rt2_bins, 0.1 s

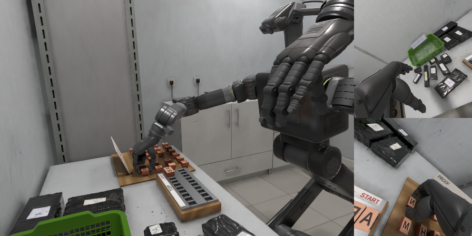R 621 -168 33, 0 0 -100, 100 -9 0, 16, tips 15 25 124, 15 69 125, 6 43 74, -10 40 66, -21 39 59. L 498 398 336, 0 0 -100, -100 0 0, 96, tips 15 12 123, 21 -106 124, 4 -106 125, -13 -107 122, -28 -104 102. Base. Camera 808 664 415, -36 -91 -21, -92 38 -5

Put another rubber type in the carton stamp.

0 128 128 129 128 128 128 223 128 130 128 128 126 128 128 128 128 128 128 128 128 128 128 128 128 128 128 128 128 0 128 128 128 128 128 128 128 128 128 128 128 128 128 128 128 128 128 128
